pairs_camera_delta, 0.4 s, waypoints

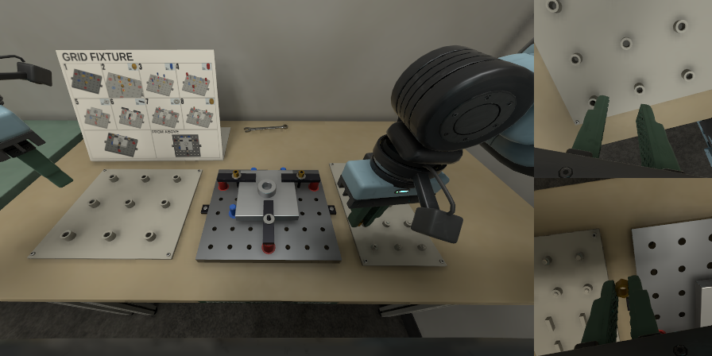R 164 71 312, 1 68 73, -100 7 -5, 12. L -366 -6 308, 0 67 74, 86 37 -34, 29. Base. Head 0 48. Camera 383, 0 -67 -74

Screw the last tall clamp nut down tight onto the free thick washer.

R: position x=-101 y=-10 z=+10 rotation rx=+0.0 ry=-27.5 rz=-29.0 grip=-12 | L: position x=+0 y=+0 z=+0 rotation rx=+0.0 ry=+0.1 rz=-0.1 | base forward=+0 left=+0 turn_left=+0.0 | head pan=-0.2 tilt=+0.0
